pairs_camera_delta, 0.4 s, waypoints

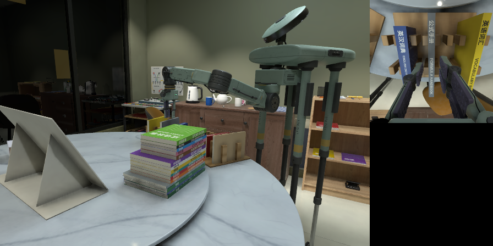R -87 -49 1384, -1 98 21, -86 -11 50, 31. Base. Camera 379, 1 -98 -21

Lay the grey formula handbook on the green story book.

position x=-2 y=+30 z=+6 rotation rx=+0.2 ry=-0.1 rz=+0.4 | base forward=+0 left=+0 turn_left=+0.0
